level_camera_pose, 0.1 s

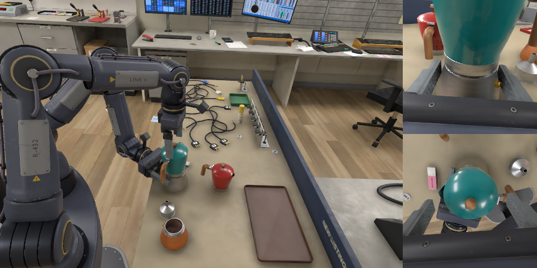R -63 461 617, 0 100 0, -18 0 -98, 104. L -65 597 617, 84 11 -54, -54 0 -84, 80. Base. Camera 638, 3 56 82, 100 -5 0
R484615404500600500482500402104 L484649404584511446446500416080 B500500500

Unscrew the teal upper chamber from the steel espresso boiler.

R484615404500600500439500421104 L484650404584512446446500416071
